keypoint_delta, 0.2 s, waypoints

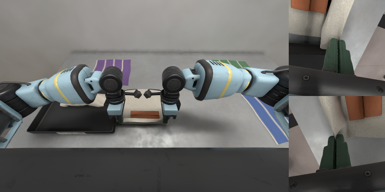R 95 441 174, 1 95 -30, 4 30 95, 2. L -109 441 176, -1 96 -29, 2 -29 -96, 1. Base. Head 0 55. Camera 1311, 0 82 57, 100 0 0

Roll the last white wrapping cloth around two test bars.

R499501522500495487500495477 L499501521502495487502495477 B500500500 E500500
